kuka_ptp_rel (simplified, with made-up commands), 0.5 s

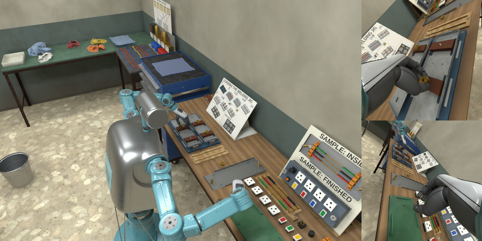R joints 102 106 -75 105 137 -73 -57, 392 -437 192, 15 21 -97, 55 79 26, 22, tips 15 29 124, 22 65 125, 4 65 125. L joints 127 91 -118 124 91 -50 -5, 449 341 64, 1 -1 -100, -80 59 -1, 18, tips 16 -30 124, 24 -62 125, 7 -64 125. Torso joints 201. Base. Camera -128 -1109 1198, 30 76 -57, 92 -39 -4

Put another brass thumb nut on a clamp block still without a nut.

R: PTP_REL {A1 -0.09, A2 -0.04, A3 -0.22, A4 -0.01, A5 -0.02, A6 0.18, A7 -0.15}
R: GRIP(22.1)
L: PTP_REL {A1 -7.11, A2 -16.97, A3 3.22, A4 -25.02, A5 36.27, A6 -23.15, A7 -70.59}
L: GRIP(2.4)
SET_torso({t1 1.2})
